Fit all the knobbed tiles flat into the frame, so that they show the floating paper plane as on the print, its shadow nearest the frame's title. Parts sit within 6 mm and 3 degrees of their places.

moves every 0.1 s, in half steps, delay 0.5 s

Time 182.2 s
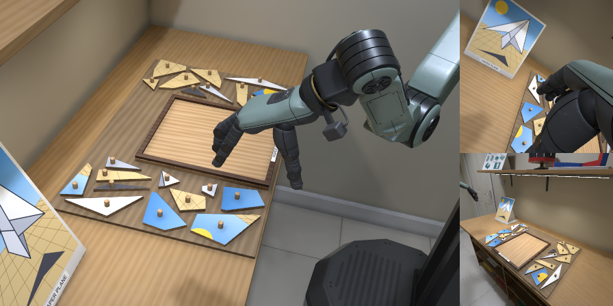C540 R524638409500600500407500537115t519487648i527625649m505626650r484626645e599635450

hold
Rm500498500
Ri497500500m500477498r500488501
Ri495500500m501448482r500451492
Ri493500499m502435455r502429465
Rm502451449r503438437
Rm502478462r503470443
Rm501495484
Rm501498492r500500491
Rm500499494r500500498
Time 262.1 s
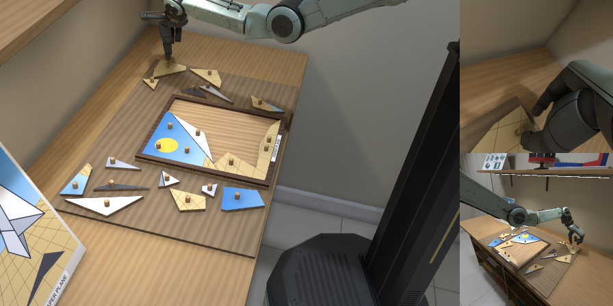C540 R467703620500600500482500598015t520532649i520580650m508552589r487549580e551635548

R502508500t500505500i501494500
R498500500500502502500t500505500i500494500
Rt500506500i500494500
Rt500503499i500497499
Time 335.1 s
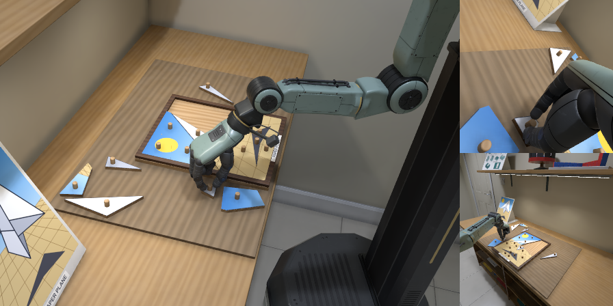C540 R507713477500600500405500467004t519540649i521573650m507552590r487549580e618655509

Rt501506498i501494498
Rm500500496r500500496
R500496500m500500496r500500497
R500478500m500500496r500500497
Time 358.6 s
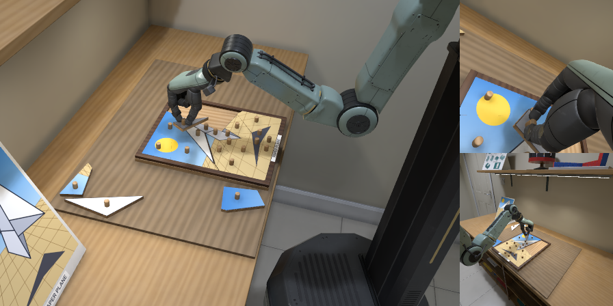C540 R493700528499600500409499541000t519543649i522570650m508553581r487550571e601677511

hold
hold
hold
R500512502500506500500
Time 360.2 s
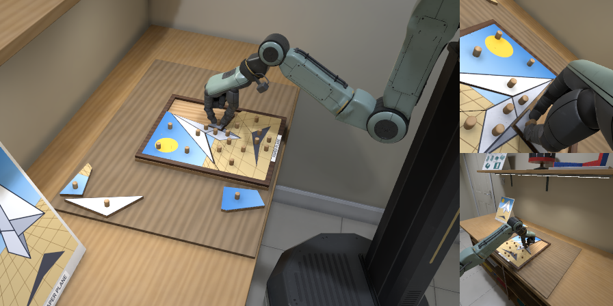C540 R511710540500600500401500516000t519543649i522570650m508553581r487550571e618679510

hold
hold
Rt501502499i500498499
R500500500t499500500i500501500
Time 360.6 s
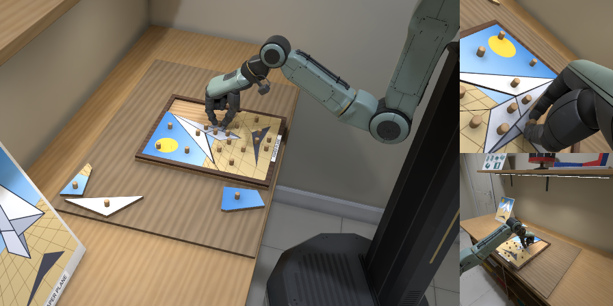C540 R512710539500600500401500516000t520543649i522570650m508553581r487550571e619679509

hold
Rt500499500i500501500
Rt500499500i500501500
Rt501498500i500501500
Rt500495500i499505500m500500501
R500496500t500492500i499508500m500500503r500499504
R500482500r500499506
R497466496m500500503r500499506
R489464484i499502500m500500503r500499504
R473470466r500499503
R452480440500496498500m499500503
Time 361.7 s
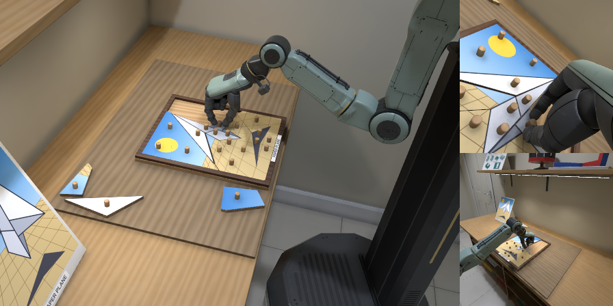C540 R512710539500600500401500516006t520538649i521574650m508553581r487550571e619679509

R434490419500494498500m499500503
R428496409500494500500
R428498408500494502500m500500502
R428500409500494502500m500500502
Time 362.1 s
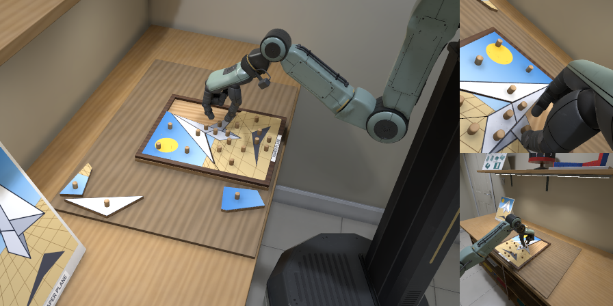C540 R510704537499600500401499516014t519533649i521580650m508553585r487549578e615679510

R428500409498494500500
R428500409498494500500
R428500408498494502500
R428500408498494502500
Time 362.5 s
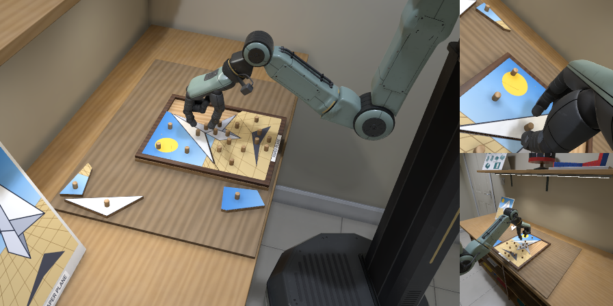C540 R495702519501600501401500512015t519533649i520580650m508553588r487548580e603678510

R426500410498494502500
R426500410498494502500
R426500410500494500500
R426502410500494502500
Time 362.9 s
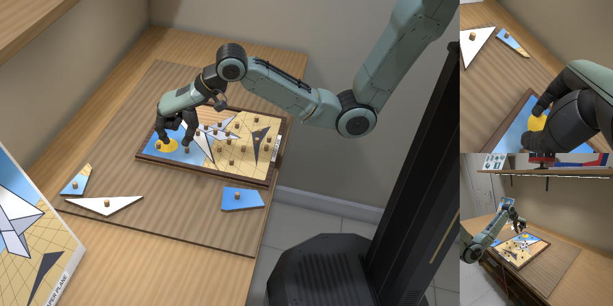C540 R479702498501600501400501508015t519533649i520580650m508553589r487548580e588674506

R431502413498494502500
R444504427498494502500
R458506449498496502500
R477506474
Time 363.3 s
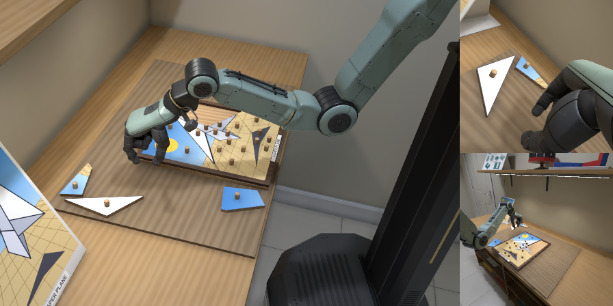C540 R463702478501600501400501503015t519533649i520580650m508553589r487548580e571666498

hold
hold
R501500504
hold
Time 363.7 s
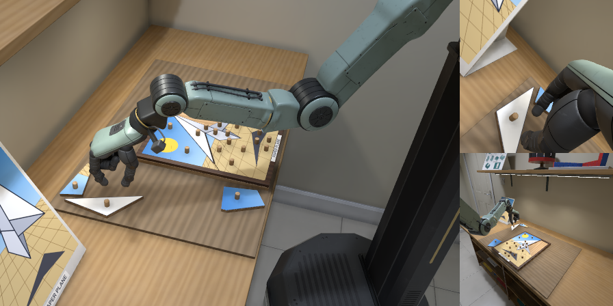C540 R449702460501600501400501498015t519533649i520580650m508553589r487548580e559657489

hold
hold
R498500502
hold
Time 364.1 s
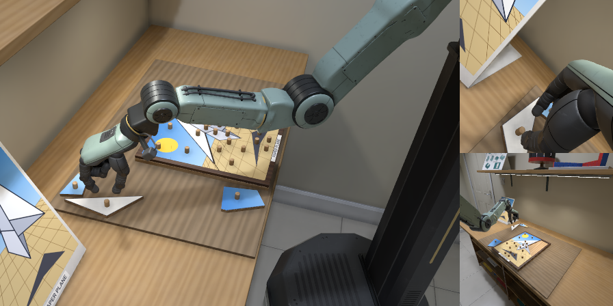C540 R447703458500600500400500498015t519533649i520580650m508553589r487548580e558656489

hold
hold
R500524500t500505500i500496500
R498548502t500506500i501494500
R498548502t500506500
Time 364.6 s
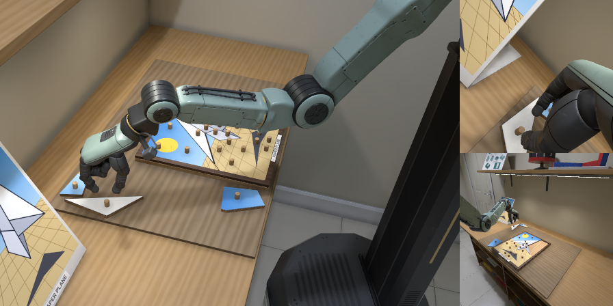C540 R447703458500600500400500498015t519533649i520580650m508553589r487548580e558656489

R498534500t500506500i501494500
R500520500t500505500i500495500
R502508502t500505500i500495500
R500502500t500505500i501494500
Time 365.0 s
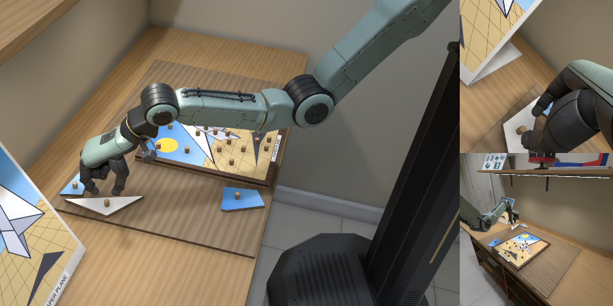C540 R447708458500600500400500498010t519536649i520577650m508553590r487548580e559656489

Rt500502499i500498499
Rt500505498i501495498m500500498r500500498
Rt501506498m500500496r500500496
Rt501507498i501494498
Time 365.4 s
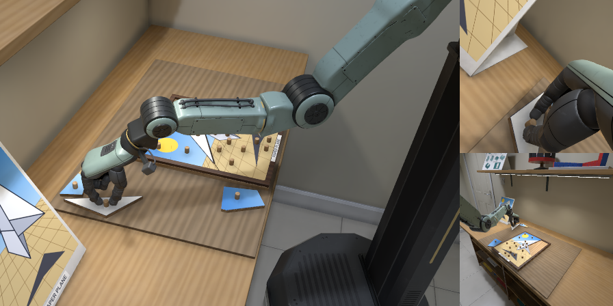C540 R447713458500600500400500498001t520542649i521571651m508553590r487548580e559657490

Rm500500496r500500496
Ri501494499m500500496r500500497
Rr500501497
Rm500500496r500501498
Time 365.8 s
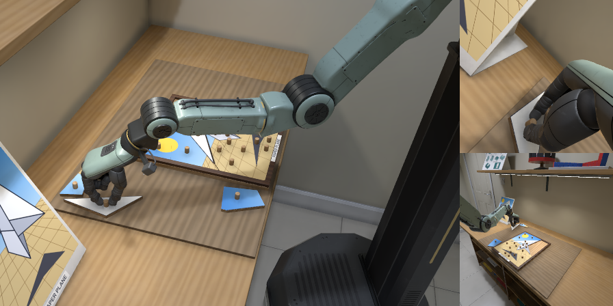C540 R446713458500600500400500498000t519543649i521570650m508553589r487548579e559657490

hold
R500488500r500501498
R500468500
R506454511
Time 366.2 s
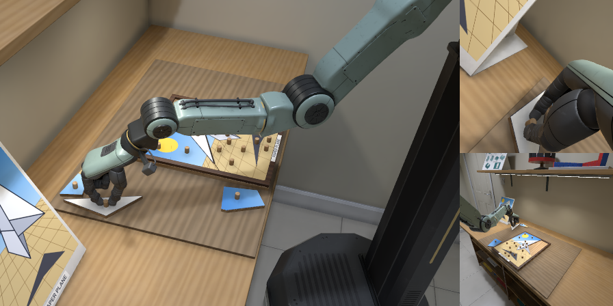C540 R446713458500600500400500498000t520543649i522570650m508553583r487549573e559657490

R517450527
R534458553
R549468580
R559480599500502498500
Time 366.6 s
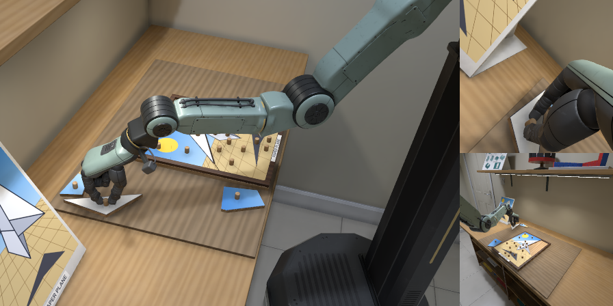C540 R446710458500600500400500498000t520543649i522570651m508553581r487550571e559657490

R564492604
R564500604500502498500
R564504602
R564502602502502498500
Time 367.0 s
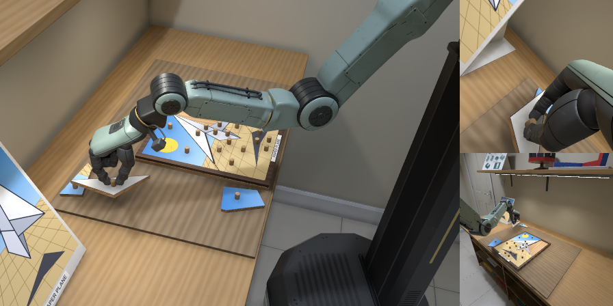C540 R453701469499600500400499498000t520543649i522570651m508553580r487550571e565662495

R562502604
R562502604502502498500
R564502602
R564502602500502500500
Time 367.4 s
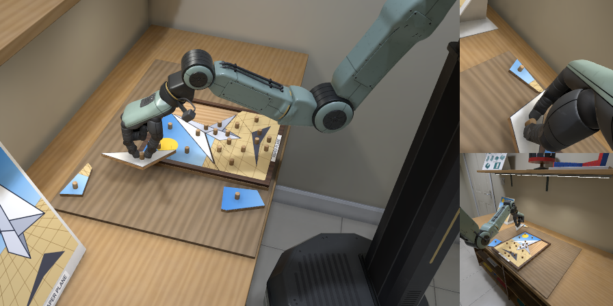C540 R468700492499600499400499500000t520543649i522570651m508553580r487550571e579671505

R564502604
R564502604502502498500
R562500603
R555502591502502498500
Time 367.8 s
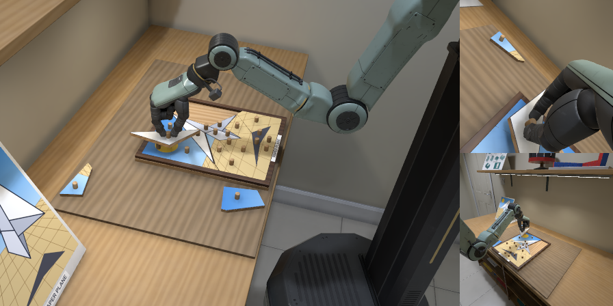C540 R482700515500600500400500501000t520543649i522570651m508553580r487550571e591675512

R544500571
R529500546
R512502520
R501502504
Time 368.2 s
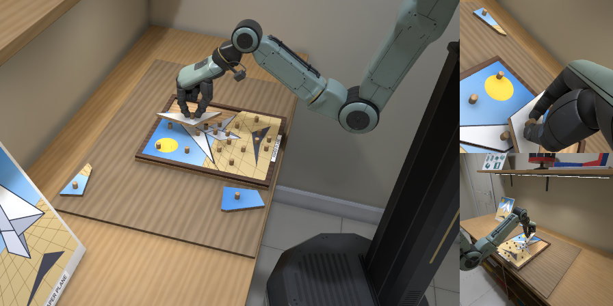C540 R496700538499600500400499502000t520543649i522570651m508553580r487550571e601677516

hold
hold
R500498500500502500500
R500500500
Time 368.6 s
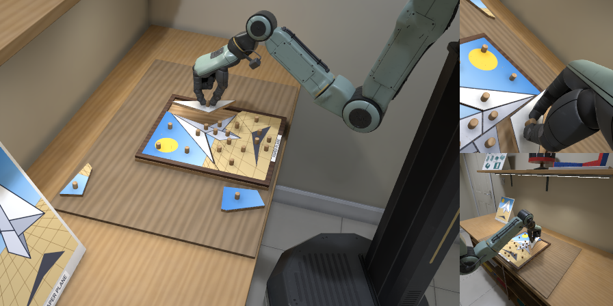C540 R503700549500600500400500503000t520543649i522570651m508553580r487550571e603677517

R502512500500502500500
R502522502500504500500
R502530502
R500532500
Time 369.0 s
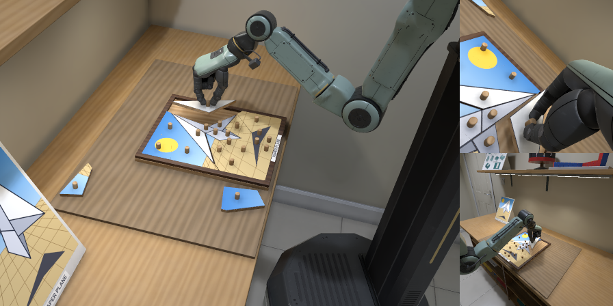C540 R503700549500600500400500504000t520543649i522570651m508553580r487550571e603677517

R500530500
R500526498
R501516494
R502506487
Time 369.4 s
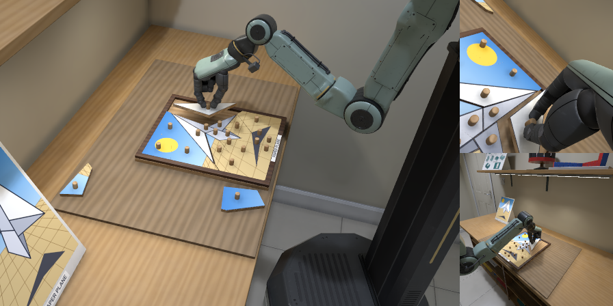C540 R503704549500600500400500506000t520543649i522570651m508553580r487550571e605678516

R500502488
R501500492
R501502496
R500504498
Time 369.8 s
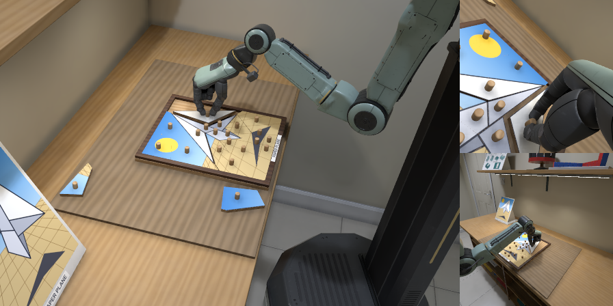C540 R503710548500600500400500506000t520543649i522570651m508553580r487550571e607678515

Rt501505499
hold
hold
hold
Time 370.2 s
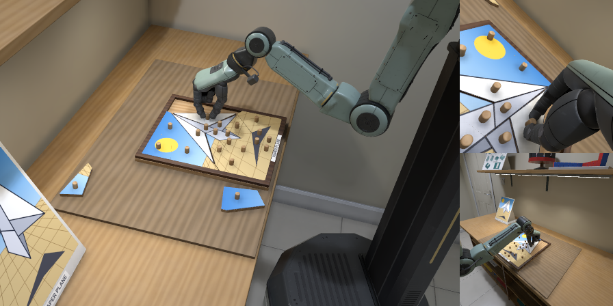C540 R503710546500600500400500506000t520543649i522570651m508553580r487550571e608678515

hold
R502500498
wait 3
Rt501503499i500497499
R500498500t500499500i500499500
Ri500501500
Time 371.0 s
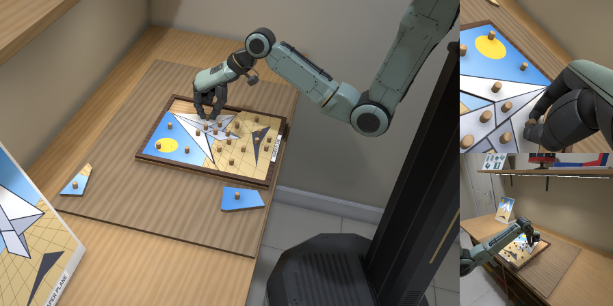C540 R503710546500600500400500506001t520542649i521570651m508553580r487550571e608678514

Rt500499500
Rt500499500i500501500
Rt500499500i500502500
Rt500496500i499505500m500500501
R500496500t500493500i499508500m500500503r500499504
R500482500t500493499i499508499r500499506
R498468498m500500503r500499506
R485464484i499502500m500500503r500499505
R468468467t500499500
R443480445m500500503
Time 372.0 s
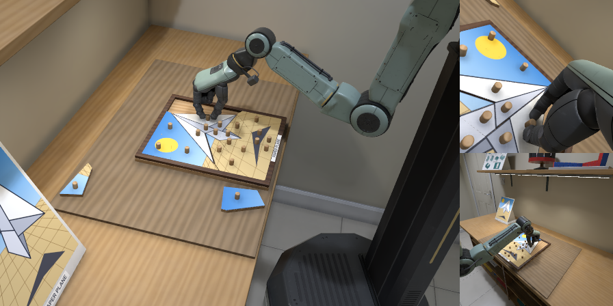C540 R503710546500600500400500506006t519539649i521574651m508553581r487550571e608678515

R423492425m500500503r500500501
R413496416500498500500
R411498415m500500502
R413500414m500500502
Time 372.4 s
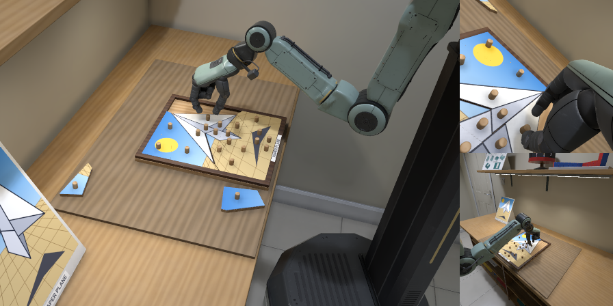C540 R501703544500600500400500506015t519533648i520580650m508553585r487548578e604678515

R413500416
R413500416
R413500414
R413500414
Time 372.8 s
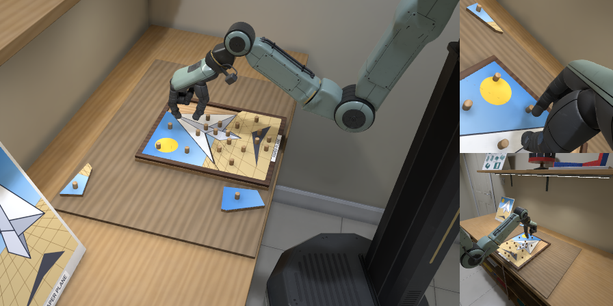C540 R484701527501600500400501505015t519532648i520580651m508553588r487548579e590675514

R413498416498498502500
R414498418
R418500420
R426502428
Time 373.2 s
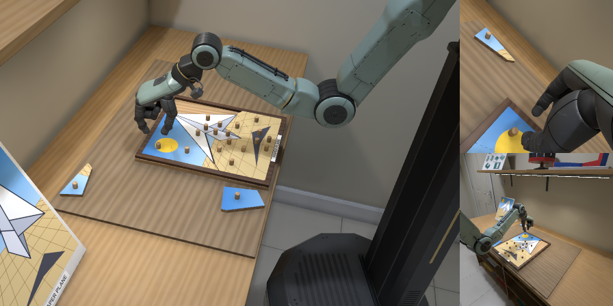C540 R464702508501600500400501505015t519532648i520580651m508553589r487548579e574668509

R433502437
R439502442
R446504449
R456506459
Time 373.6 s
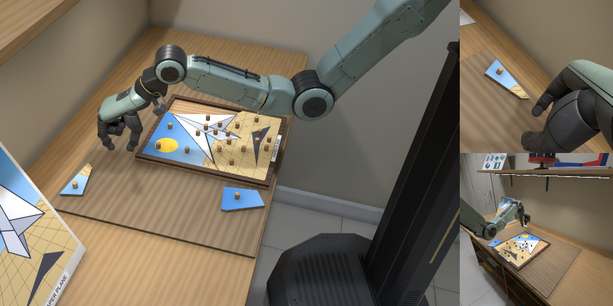C540 R447701492501600500400501504015t519532648i520580651m508553590r487548579e561660503

R473504476500498502500
R491500494
hold
hold
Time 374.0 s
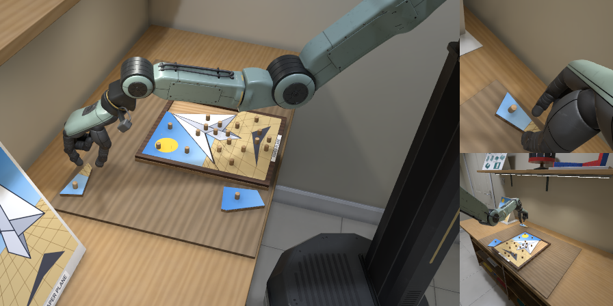C540 R430702475501600500400501504015t519532648i520580651m508553590r487548579e543643494

hold
hold
hold
R498500502
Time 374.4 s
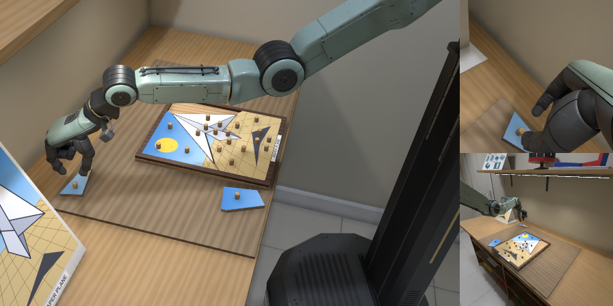C540 R426703471501600500400501503015t519532648i520580651m508553590r487548579e540638492

hold
hold
hold
R500524502t500503500i500495499
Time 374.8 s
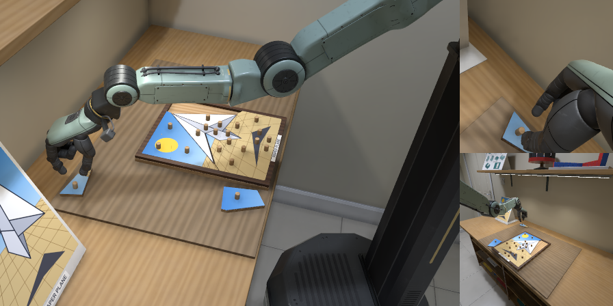C540 R425703471500600500400500503015t519532648i520580651m508553590r487548579e540638492

R499548504t500505500i501493499
R498548502i501494500
R500534500t500504500i500496500
R502520500t500504500i500496500
R500508500i500495500
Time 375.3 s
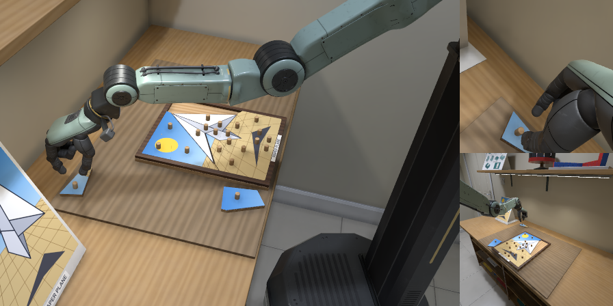C540 R425703471500600500400500503015t519533648i520580651m508553590r487548579e539638492

Rt500504500i501495500
Rt500504500i501495500
Rt500499500i500499500
Rt500503499i500496499m500500499r500500499
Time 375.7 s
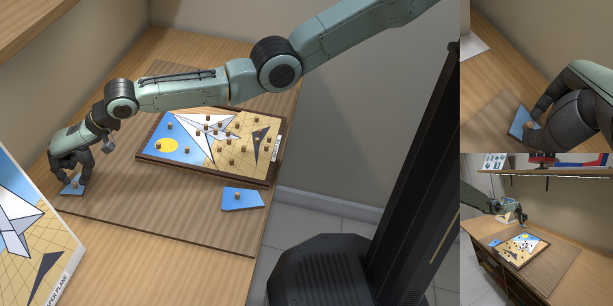C540 R425713472500600500400500503006t519538648i521573650m508553590r487548579e537635492

Rt501505498i501495498m500499496r500500497
Rt501507498i501494498r500500496
Rm500500496
Rt500505499m500500496r500500497
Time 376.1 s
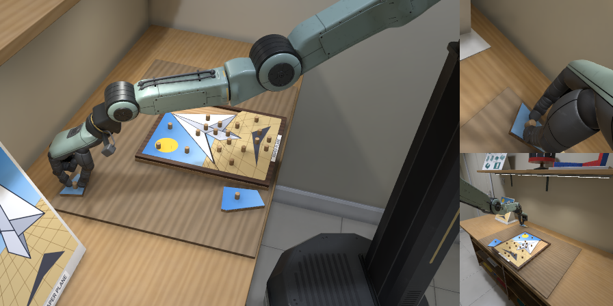C540 R425713472500600500400500503001t519541649i522569651m508553590r487548579e537635492

Rm500500496r500500497
Rm500500496r500501497
hold
hold
Rm500501499r499501499
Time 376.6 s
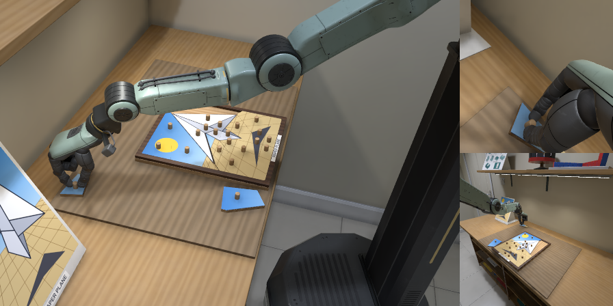C540 R425713472500600500400500503000t520541648i522568650m508552585r487548576e537635492

hold
hold
R502478498
R502458502500502500500
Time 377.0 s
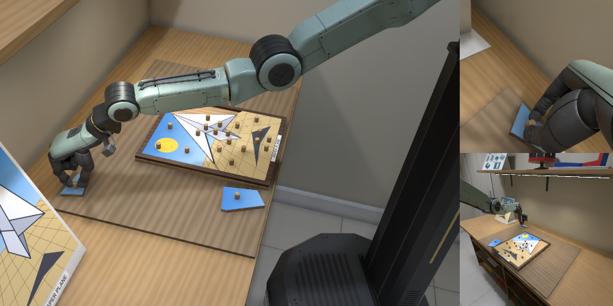C540 R425713472500600500400500503001t519541649i522568650m508553580r486550572e537635492

R513452514500508500500
R524456528500512500500
R536466542500520500500
R547478556500528500500
R555486565500530498500
R563490576500536498500
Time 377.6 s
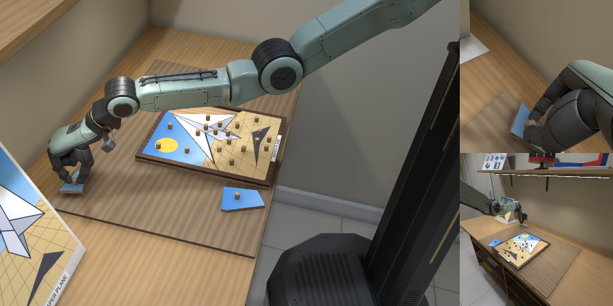C540 R426707472500600500400500504001t519541649i522568650m508553580r486550572e541640493

R574496590502542498500
R581500599502546498500
R584502601502548498500
R584502602502548498500
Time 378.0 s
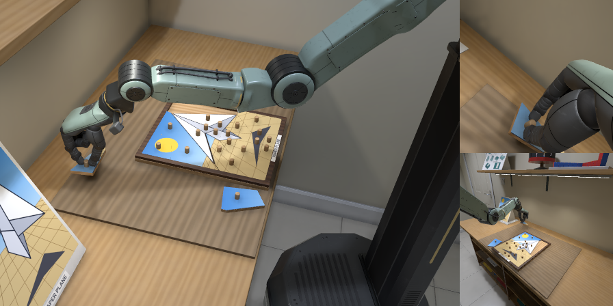C540 R435701483499600500402499521001t519541649i522568650m508553580r486550572e551652497

R584502601502548498500
R584502601502548498500
R584502602502548498500
R584500602502548498500t502506499
